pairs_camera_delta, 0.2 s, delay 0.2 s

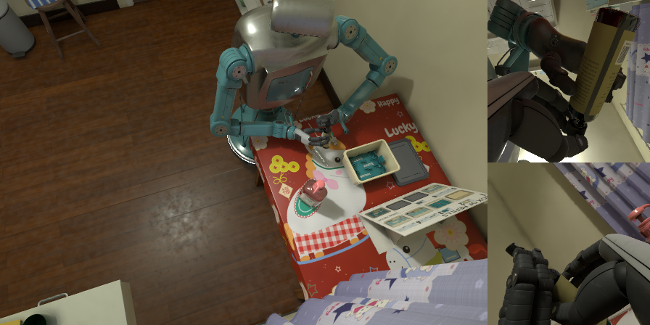R 363 -124 1365, 99 -14 -5, 6 69 -72, 30, tips 16 24 124, 21 68 126, 4 69 125. L 362 -169 1326, -12 21 -97, 99 -9 -14, 16, tips 16 -30 124, 21 -64 126, 4 -59 125. Base. Camera 2061, 3 -38 -93

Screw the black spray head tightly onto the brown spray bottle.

R: position x=+0 y=+0 z=+0 rotation rx=-0.1 ry=+0.0 rz=+0.0 grip=-15 thumb thumb_x=+2 thumb_y=+21 thumb_z=-6 index index_x=-1 index_y=-14 index_z=-4 middle middle_x=+0 middle_y=-5 middle_z=-2 | L: position x=+0 y=+0 z=+0 grip=-15 thumb thumb_x=+1 thumb_y=-13 thumb_z=-4 index index_x=+0 index_y=+7 index_z=-2 middle middle_x=+0 middle_y=+6 middle_z=-3 | base forward=+0 left=+0 turn_left=+0.0
